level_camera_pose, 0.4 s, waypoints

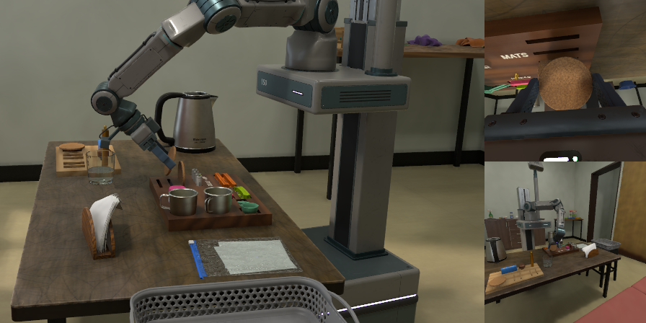R -180 421 1588, 66 73 17, -24 -1 97, 79. Base. Camera 512, 1 26 97, 100 -4 0
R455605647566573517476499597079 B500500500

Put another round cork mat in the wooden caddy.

R458608645569570518474500597073
